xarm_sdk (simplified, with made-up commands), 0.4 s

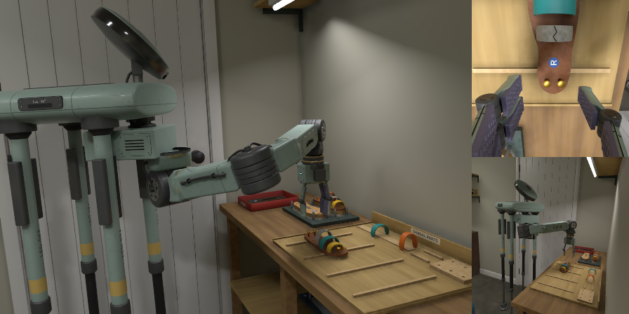R 640 108 907, 0 0 -100, -90 -44 0, 62. Base. Camera 590 -1091 1259, -15 98 -15, 99 14 -6
arm.set_servo_cartesian([640.3, 108.5, 906.8, -180.0, 0.1, -63.8])
arm.set_gripper_position(438)
base.move(0.0, 0.0, 0.0)

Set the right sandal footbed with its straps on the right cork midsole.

arm.set_servo_cartesian([661.7, 49.7, 898.6, -180.3, 0.0, -63.8])
base.move(0.1, 0.1, 0.0)
